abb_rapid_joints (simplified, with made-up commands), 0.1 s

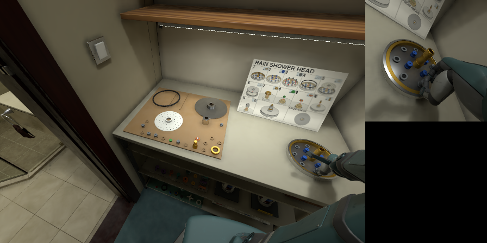R joints 42 3 132 6 0, 409 -289 19, 3 -2 -100, 74 -67 4, 0, tips 17 40 105, 20 51 106, 6 43 71. Torso joints 478. Base. Camera 17 194 581, 68 17 -71, 24 -97 0
MoveAbsJ [41.6,3.3,131.9,5.7,0.3], v10, fine, tool0;
g_MoveTo 0.0;
Set_thumb [17.5,40.2,104.8];
Set_index [19.5,50.7,105.8];
Set_middle [6.5,43.5,71.4];
Set_torso [478.0];
Set_base [0.0,0.0,0.0];

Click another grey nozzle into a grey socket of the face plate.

MoveAbsJ [41.6,5.4,133.0,3.2,0.1], v150, fine, tool0;
g_MoveTo 0.6;
Set_thumb [18.7,46.6,102.2];
Set_index [20.3,44.4,103.2];
Set_middle [6.5,43.5,68.4];
Set_torso [477.1];
Set_base [-0.1,0.0,0.0];
